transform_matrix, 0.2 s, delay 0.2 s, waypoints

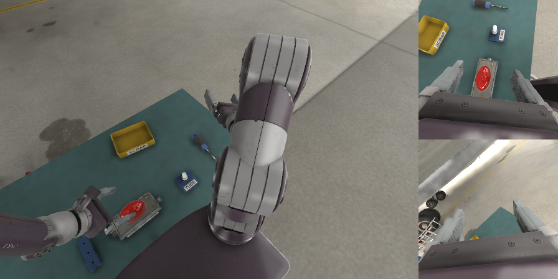R 359 -423 372, 91 -40 -14, -42 -82 -38, 94. L 326 22 232, 17 -63 -75, -98 -5 -18, 94. Base. Camera -5 -49 858, 43 -38 -82, -66 -75 0
right matrix: -0.034 -0.419 0.907 0.359 -0.408 -0.823 -0.396 -0.423 0.912 -0.384 -0.143 0.372; gripper: 0.094
left matrix: -0.076 -0.982 0.174 0.326 -0.771 -0.052 -0.634 0.022 0.632 -0.182 -0.753 0.232; gripper: 0.094
base: 0.000 0.000 0.000

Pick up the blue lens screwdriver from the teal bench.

right matrix: -0.057 -0.426 0.903 0.365 -0.518 -0.761 -0.392 -0.428 0.854 -0.490 -0.177 0.366
left matrix: -0.077 -0.982 0.174 0.325 -0.771 -0.052 -0.635 0.023 0.632 -0.183 -0.753 0.232
